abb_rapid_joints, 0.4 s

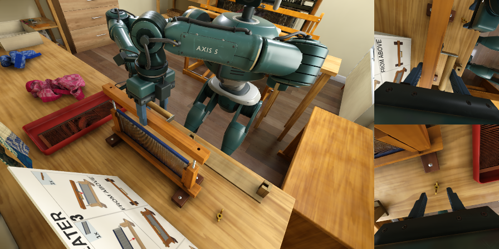R joints 96 46 -100 113 -88 83 -113, 418 -174 58, 0 1 -100, -3 -100 -1, 50. L joints 112 6 -99 65 113 -93 -33, 511 -9 214, 0 -2 -100, -100 3 0, 63. Torso joints 264. Base. Camera 753 252 537, -60 -37 -71, -60 79 9
T_ROB_R: MoveAbsJ [96.1,46.2,-99.9,112.6,-88.1,82.9,-112.6], vmax, fine, tool0;
T_ROB_R: g_MoveTo 49.6;
T_ROB_L: MoveAbsJ [112.3,5.8,-98.7,65.2,113.3,-92.7,-33.1], vmax, fine, tool0;
T_ROB_L: g_MoveTo 63.3;
Set_torso [264.4];
Set_base [0.0,0.0,0.0];

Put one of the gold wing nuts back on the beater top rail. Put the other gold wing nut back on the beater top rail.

T_ROB_R: MoveAbsJ [96.2,46.2,-99.8,112.6,-88.0,83.0,-112.4], vmax, fine, tool0;
T_ROB_L: MoveAbsJ [111.5,5.6,-99.1,65.9,112.7,-91.4,-32.5], vmax, fine, tool0;
T_ROB_L: g_MoveTo 53.5;
Set_base [-0.1,0.2,0.0];
